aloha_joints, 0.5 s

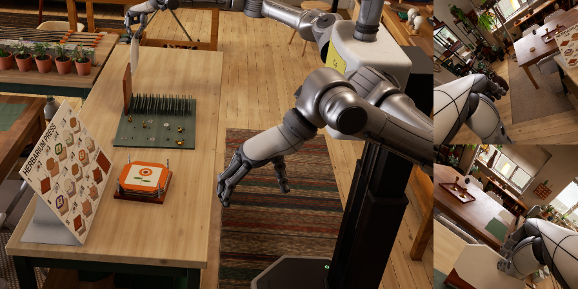R joints 61 71 -54 72 74 -48 18, 797 -556 345, 16 0 -99, 99 -1 16, 0, tips 17 43 134, 26 58 135, 7 58 135, -11 47 60. L joints 125 130 -101 99 -87 80 -172, 403 613 514, 0 0 -100, -97 -26 0, 104, tips 9 10 133, 25 -112 135, 6 -113 135, -11 -113 131. Torso joints 832. Base. Camera 507 1358 1107, -3 -83 -55, -100 0 6
[2.183, 2.273, -1.766, 1.729, -1.512, 1.389, -3.009, 1.00, 0.009, 0.010, 0.133, 0.025, -0.112, 0.135, 0.006, -0.113, 0.135, -0.011, -0.113, 0.131, 1.065, 1.246, -0.938, 1.255, 1.297, -0.832, 0.319, 0.00, 0.017, 0.043, 0.134, 0.026, 0.058, 0.135, 0.007, 0.058, 0.135, -0.011, 0.047, 0.060, 0.832, 0.000, 0.000, 0.000]

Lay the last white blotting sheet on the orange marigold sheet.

[2.183, 2.275, -1.768, 1.732, -1.512, 1.386, -3.009, 1.00, 0.009, 0.010, 0.133, 0.025, -0.112, 0.135, 0.006, -0.113, 0.135, -0.011, -0.113, 0.131, 1.286, 1.151, -1.050, 1.348, 1.224, -1.370, 0.887, 0.00, 0.017, 0.059, 0.128, 0.024, 0.051, 0.132, 0.006, 0.052, 0.132, -0.011, 0.046, 0.061, 0.834, 0.000, 0.000, 0.000]
